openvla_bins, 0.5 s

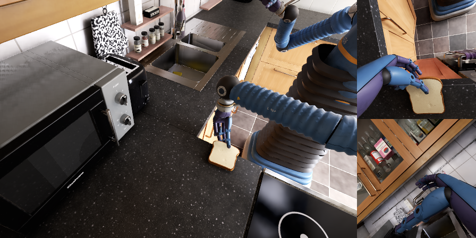R 416 -625 999, -81 28 -52, -47 -84 29, 116, tips 15 -27 139, 23 111 142, 6 111 142, -11 111 137. L 194 100 788, 7 100 -1, 14 -2 -99, 37, tips 15 -16 144, 24 -69 142, 6 -67 142, -9 -32 70. Camera 645, 6 -68 -73

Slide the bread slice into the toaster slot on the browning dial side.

128 128 128 128 128 128 255 128 128 128 128 128 128 128 128 128 128 128 128 128 128 128 128 128 128 27 128 118 128 128 138 128 128 138 128 128 128 128
